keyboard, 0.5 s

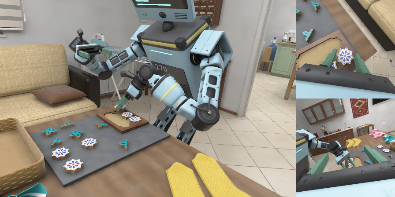R -223 159 989, 70 7 -71, -71 6 -70, 110. L -112 378 910, -61 79 3, 5 0 100, 55. Base. Camera 442, 2 35 94, 100 -6 0

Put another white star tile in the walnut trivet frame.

L> f5 s1 q1 x3
